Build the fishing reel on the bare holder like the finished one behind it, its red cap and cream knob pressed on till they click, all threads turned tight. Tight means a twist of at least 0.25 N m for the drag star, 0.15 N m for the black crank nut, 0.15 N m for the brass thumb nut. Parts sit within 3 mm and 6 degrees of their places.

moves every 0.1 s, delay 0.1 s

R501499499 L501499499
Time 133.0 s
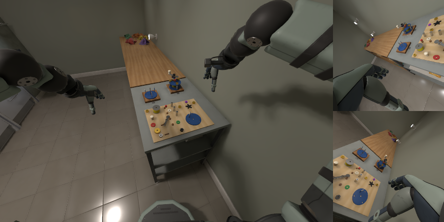C545 R543563355500600501495499600080t513490603i518589604m503590605r489590602e581520273 L422581341500600500506500400080t513510603i518411604m503411605r489410602e391533258 E497545

R501497499 L500497499
R500492499e499493502 L500492499e501493501
R500485498e500485502 L501484499e500484501
R500478498e499478501 L501477498e501478502
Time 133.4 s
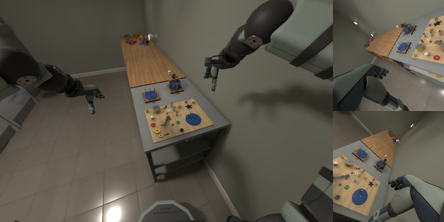C546 R543563355500600501495499600080t513490603i518589604m503590605r489590602e580521273 L422581341500600500506500400080t513510603i518411604m503411605r489410602e391534258 E497545

R501473498e497477500 L501473498e502476501
R501473499e497478501 L500473499e502477501
R501476499e498479501 L500476499e501478502
R500479499e499479502 L501479499e501479502
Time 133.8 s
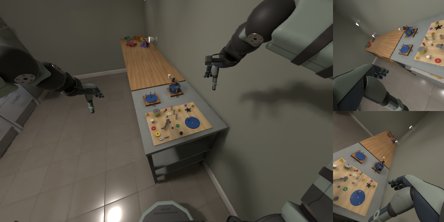C545 R543562355500600501495499600080t513490603i518589604m503590605r489590602e580520273 L422579341500600500506500400080t513510603i518411604m503411605r489410602e391533258 E497545

R500478499e499479501 L501479499e501478501
R500479498e499479502 L501479499e501479501
R501479498e500480501 L500479498e500479502
R501479498e500479502 L500479498e500479502
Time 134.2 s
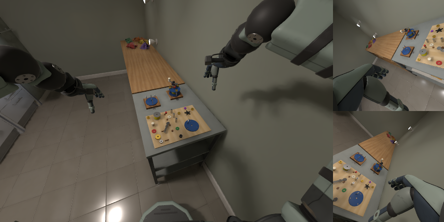C545 R543562355500600501495499600080t513490603i518589604m503590605r489590602e580520273 L422580341500600500506500400080t513510603i518411604m503411605r489410602e391533258 E497545

R501479499e500479502 L501478499e500478502
R500482499e501480503 L501482499e500480502
R501488499e501486503 L501488499e499486502
hold
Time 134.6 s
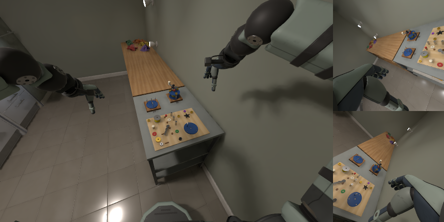C545 R543563355500600501495499600080t513490603i518589604m503590605r489590602e580521273 L422581341500600500506500400080t513510603i518411604m503411605r489410602e391534258 E497545

hold
R500500499 L500499499
hold
hold
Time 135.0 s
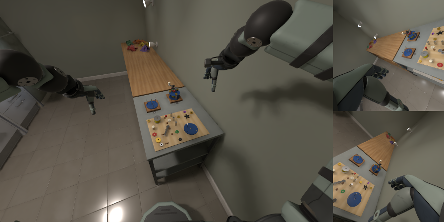C545 R543564355500600501495499600080t513490603i518589604m503590605r489590602e581520273 L422582341500600500506500400080t513510603i518411604m503411605r489410602e391533258 E497545

B500501500
B502507498
B505517495
B508527492
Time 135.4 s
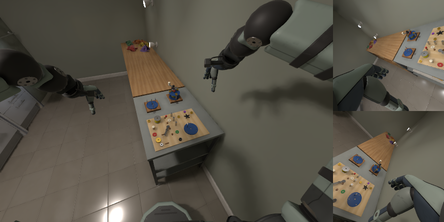C545 R543564355500600501495499600080t513490603i518589604m503590605r489590602e580520274 L421581341500600500506500400080t513510603i518411604m503411605r489410602e390533258 E497545

B511536490
B513544489
B515552487
B517557485
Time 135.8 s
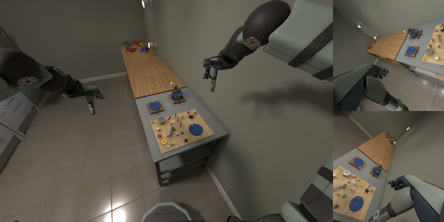C545 R542564355500600501495499600080t513490603i518589604m503590605r489590602e582520273 L421581341500600500506500400080t513510603i518411604m503411605r489410602e392533257 E497545

B519561483
B519562483
B519563483
B519562483
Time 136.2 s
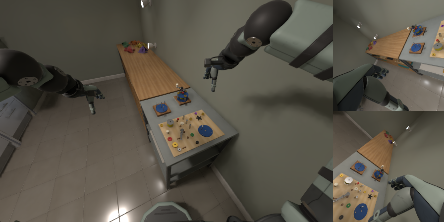C545 R543564355500600501495499600080t513490603i518589604m503590605r489590602e583520273 L422581341500600500506500400080t513510603i518411604m503411605r489410602e394533257 E497545

B518560484
B516555485
B514549486
B513542488
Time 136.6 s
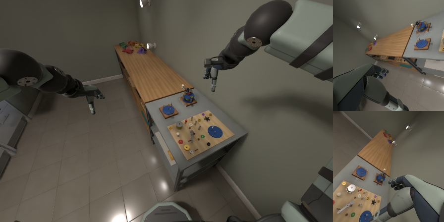C546 R543564355500600501495500600080t513490603i518589604m503590605r489590602e582520273 L422582341500600500506500400080t513510603i518411604m503411605r489410602e392533258 E497545

B510534491
B507525494
B504515496
B503506498
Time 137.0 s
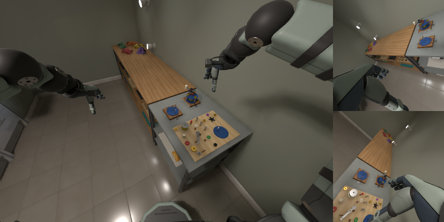C546 R544564354500600500495500600080t513490603i518589604m503590605r489590602e583520272 L422582340500600500506500400080t513510603i518411604m503411605r489410602e393533257 E497545

B504503499
B509506498
B515511497
B522516495
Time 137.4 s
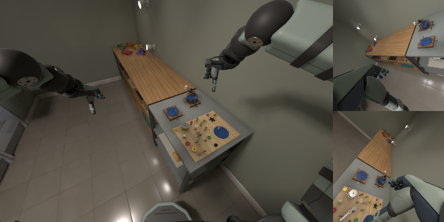C545 R543563355500600501495499600080t513490603i518589604m503590605r489590602e580520274 L422581341500600501506501400080t513510603i518411604m503411605r489410602e390533259 E497545

B528521494
B534525493
B538528492
B543531491
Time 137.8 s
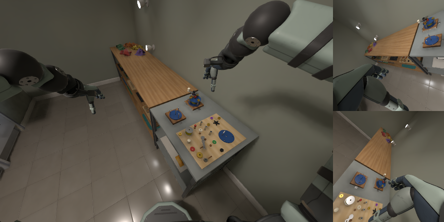C545 R543564355500600501495499600080t513490603i518589604m503590605r489590602e582520272 L422582341500600500506500400080t513510603i518411604m503411605r489410602e392533257 E497545

B546534490
B550536490
B553538489
B556540489
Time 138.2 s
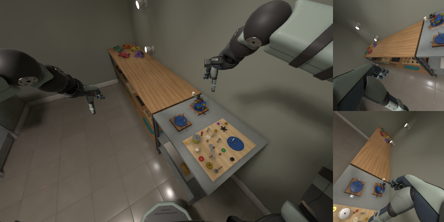C545 R543563355500600501495499600080t513490603i518589604m503590605r489590602e582520272 L422581341500600500506500400080t513510603i518411604m503411605r489410602e392533256 E497545

B557541488
B558542488
B558542488
B558542488
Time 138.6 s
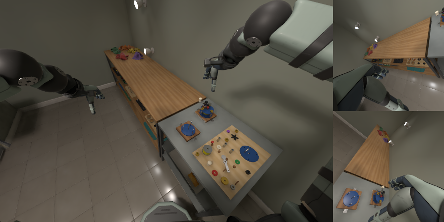C546 R543564355500600501495499600080t513490603i518589604m503590605r489590602e583520271 L422582341500600500506500400080t513510603i518411604m503411605r489410602e393533255 E497545

B557541488
B556540488
B553538489
B550536490
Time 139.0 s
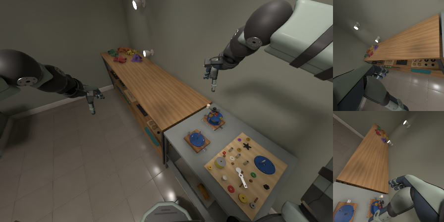C546 R543563355500600501495499600080t513490603i518589604m503590605r489590602e583520271 L422581341500600500506500400080t513510603i518411604m503411605r489410602e393533255 E497545

B546534490
B543531491
B538528492
B533524493
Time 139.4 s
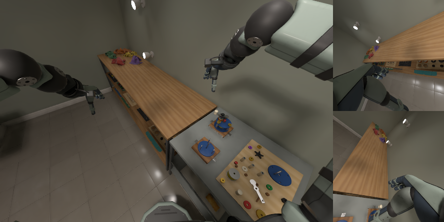C546 R543563354500600501495499600080t513490603i518589604m503590605r489590602e583520271 L422581340500600500506500400080t513510603i518411604m503411605r489410602e392533255 E497545

B527520494
B522515496
B516511497
B509507498
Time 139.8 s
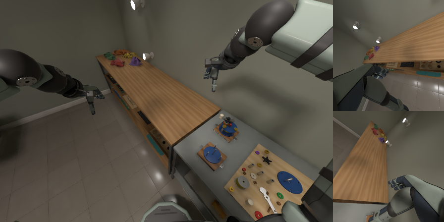C546 R543563354500600500495500600080t513490603i518589604m503590605r489590602e582520271 L422582340500600500506500400080t513510603i518411604m503411605r489410602e392533256 E497545

hold
hold
hold
hold
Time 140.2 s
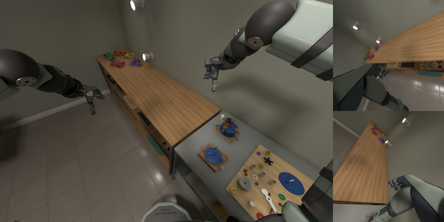C545 R543563354500600501495499600080t513490603i518589604m503590605r489590602e581520273 L422581340500600500506500400080t513510603i518411604m503411605r489410602e391533258 E497545

hold
hold
hold
hold
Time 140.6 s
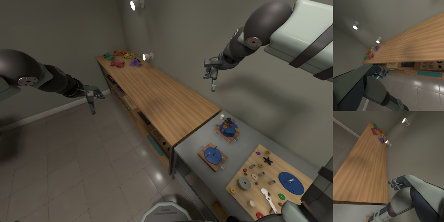C546 R543564355500600500495500600080t513490603i518589604m503590605r489590602e581520273 L422582341500600500506500400080t513510603i518411604m503411605r489410602e391533258 E497545

hold
hold
hold
E491502
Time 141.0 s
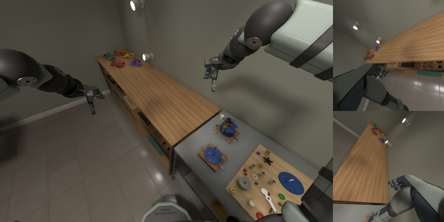C545 R543563355500600501495499600080t513490603i518589604m503590605r489590602e581520273 L422581341500600500506500400080t513510603i518411604m503411605r489410602e391533258 E497545

E467506
E434512
E400519
E376524
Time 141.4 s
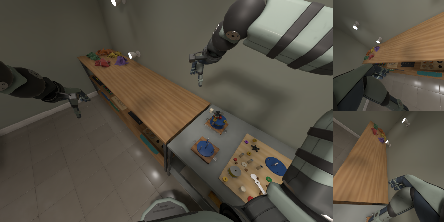C547 R523563361500600501480499598080t513490603i518589604m503590605r489590602e573519286 L405581328500600500521500402080t513510603i518411604m503411605r489410602e388532242 E488547

E365526
E371524
E392520
E426514
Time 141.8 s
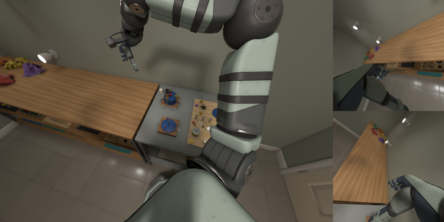C553 R452561356500600501432499573080t513490603i518589604m503590605r489590602e533517318 L368579267500600500569500427080t513510603i518411604m503411605r489410602e397530184 E457553

hold
hold
hold
hold
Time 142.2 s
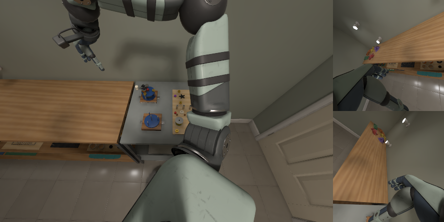C555 R429560346500600501419499559080t513490603i518589604m503590605r489590602e516517324 L364578243500600500581500442080t513510603i518411604m503411605r489410602e408530167 E446555

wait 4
Ri501500500r500491501
Rm501500500r500464495
Ri502500500m502500500r502447473
Rr502457456
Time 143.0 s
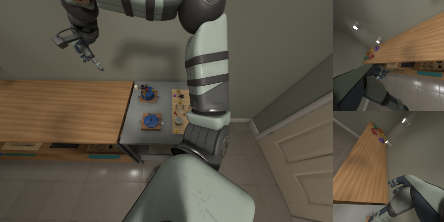C555 R428560346500600501419499559080t513490603i519589604m504590605r489565601e515517324 L364578242500600500581500442080t513510603i518411604m503411605r489410602e409530166 E446555

Rr502481464
Rr501496482
Rr500499494
Rr500500495
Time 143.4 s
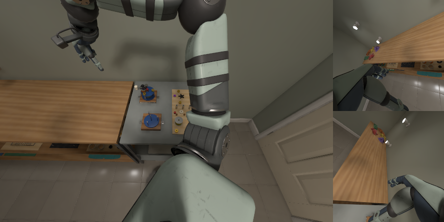C555 R428560346500600501419499559080t513489603i520589604m505590605r492533560e515517324 L364578242500600500581500442080t513510603i518411604m503411605r489410602e409530166 E446555

R501500500
R502502502r500501498
R502504506
R503508511501500500500e500501501
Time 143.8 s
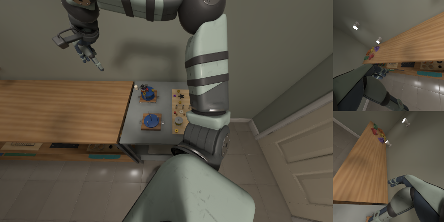C555 R429561346500600501419499559080t513489603i520589604m505590605r491534556e516517324 L364578242500600500581500442080t513510603i518411604m503411605r489410602e409530166 E446555

R504511516502500499500e500501501
R505515519e501502503
R507518523501500499500e502503505
R509522527502499499500e503504505
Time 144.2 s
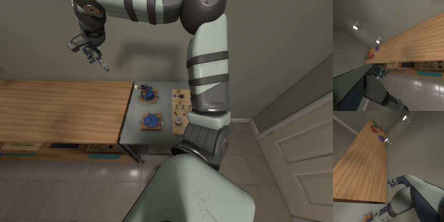C555 R430566354501600502419499559080t513489603i520589604m505590605r491534556e516518325 L364578242500600500581500442080t513510603i518411604m503411605r489410602e409530166 E446555

R512525530502499499500e504505506
R516528533502500499500e505506506
R520531534502500499500e506506507
R525534535501499498500e506506507
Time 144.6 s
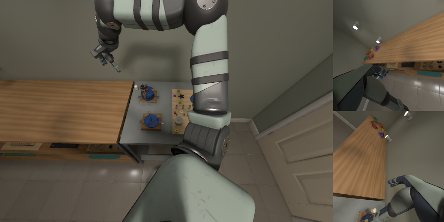C555 R434576365503600505419499558080t513489603i520589604m505590605r491534556e519519328 L364578242500600500582500442080t513510603i518411604m503411605r489410602e409530166 E446555

R529536535501499498500e507506508
R534539535e508507508
R539540533500500499500e509507508
R545541530e509508507
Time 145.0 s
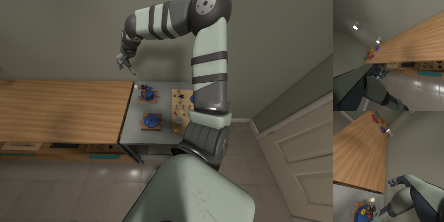C555 R447593382505600506418501557080t513489603i520589604m505590605r491534556e522522330 L364578242500600500581500442080t513510603i518411604m503411605r489410602e409530166 E446555

R549541526500501499500e510508507
R553541522499501499500e511509507
R556539517498501499500e511508507
R558537513498501500500e512508506
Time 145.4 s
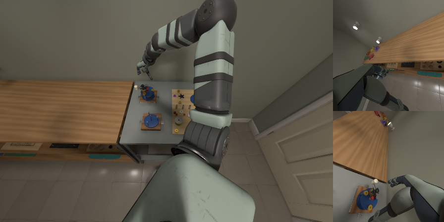C555 R468610392507600505419503558080t513489603i520589604m505590605r491534556e528525333 L364578242500600500581500442080t513510603i518411604m503411605r489410602e408530166 E446555

R560535508498502501500e512508506
R561532503499503501500e512508505
R560528499499503501500e512507504
R559524495498503501500e512507504
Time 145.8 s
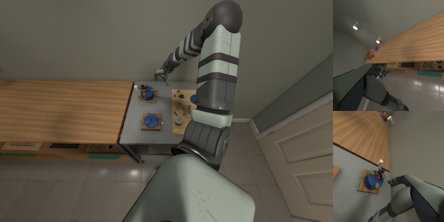C555 R492625395506600502420504560080t513489603i520589604m505590605r491534556e533528335 L364578242500600500581500442080t513510603i518411604m503411605r489410602e408530166 E446555

R556520492498504501500e512507503
R553517489499504502500e511506502
R550514486500504502500e510506502
R547510485500504502500e509505502
